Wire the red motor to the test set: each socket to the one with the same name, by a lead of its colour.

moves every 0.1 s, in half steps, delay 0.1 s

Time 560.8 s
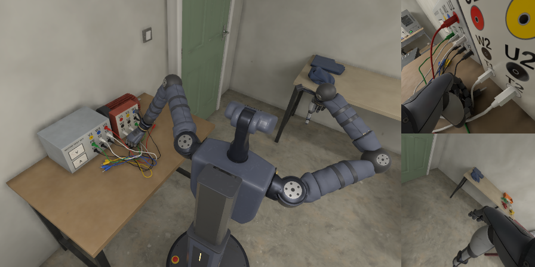C543 R642679480500600500549500587096t515488623i521606624m504606625r487607622l472604602e672664398 L414779516485598515572500570000t518463605i520446606m506456571r490459563l479461557e477665510

L500496500m500500497r500500497l501499498
L500492500i501511494m500500497r500500497l500500498
Lt502489495i501510495m500500497r500500497l500500498
Lt501493497i500506497m500500497l500500498
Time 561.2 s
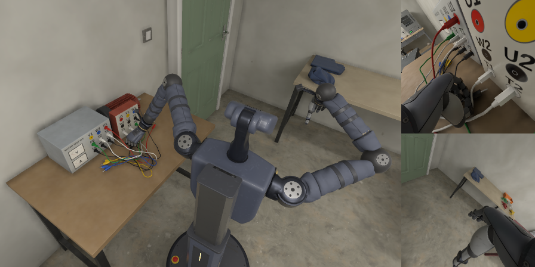C543 R642679480500600500549500587096t515488623i521606624m504606625r487607622l472604602e672664398 L414778516486598515572500570000t517462605i519447607m506456567r490459560l479461554e477664510

L500498500t501494498i501505498m500500497r500499497l500499498
Lt501494497m500500497l500499498
Li501506497r500499498
Lm500499498r500499498l500499499
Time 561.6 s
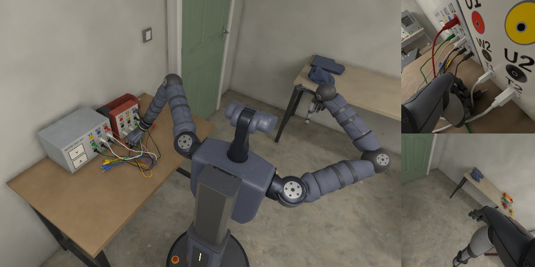C543 R642679480500600500549500587096t515488623i521606624m504606625r487607622l472604602e672664398 L414778516485598515572500570000t517463606i519447608m506456564r490459557l478459552e477664510

hold
hold
L498498499
L501488496
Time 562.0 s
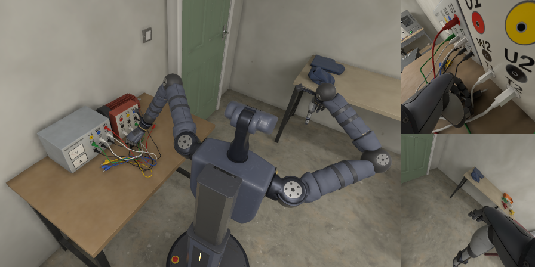C543 R642679480500600500549500587096t515488623i521606624m504606625r487607622l472604602e672664398 L414778516485598515572500570000t517463606i519447608m506455563r490458556l478459551e477664510

L505476491
L513464480
L520454472
L519434482e517438470
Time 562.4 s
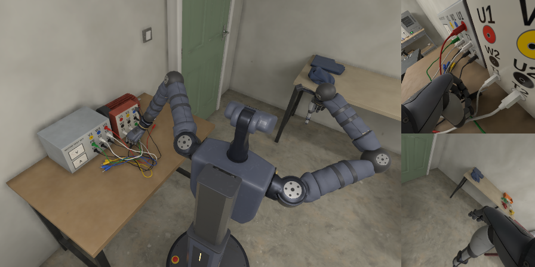C543 R642679480500600500549500587096t515488623i521606624m504606625r487607622l472604602e672664398 L416771513485598515572500570000t517463606i519447608m506455563r490458556l478459551e480657507

L512416497501498498500e504424454
L513412513501494496500t501492496i501507496r500499500e491422444
L517420521503488493500
L518448525506480487500t502491495i502508495
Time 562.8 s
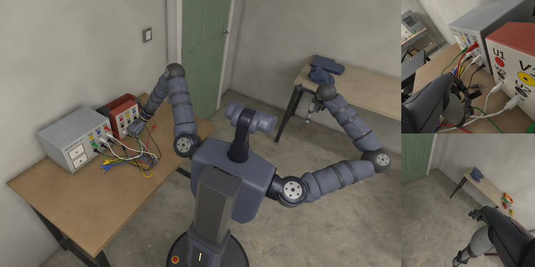C543 R642679480500600500549500587096t515488623i521606624m504606625r487607622l472604602e672664398 L419755514487598515569498572000t517463606i519447608m506455563r490457556l478459551e480644500

L517476527508476481500t502490495i502509495
L517500527508476481500t502488494i502511494
L517512524508478483500t502487493i500512493
L518522522506482487500t503486492i501513492
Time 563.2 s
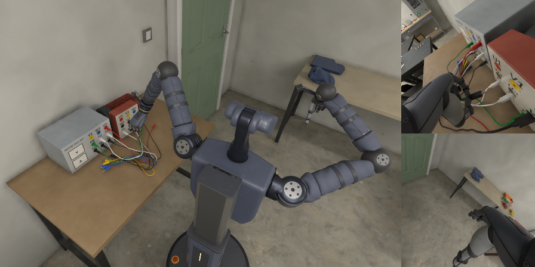C543 R642679480500600500549500587096t515488623i521606624m504606625r487607622l472604602e672664398 L424751520497598520554485583000t517462606i520447608m506455563r490457556l478459551e471639491

L520526523505490491500t502489494i501510494l500499499
L515524520504494495500t502493497i501506497
L510518513i501506496
L505510507
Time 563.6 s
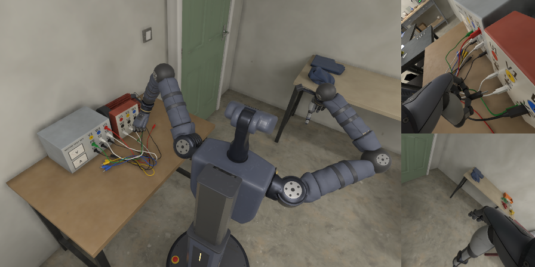C543 R642679480500600500549500587096t515488623i521606624m504606625r487607622l472604602e672664398 L427756524500598522548480586000t517463607i520447608m506455563r490457556l478458551e469643494

Li500507496
hold
hold
hold
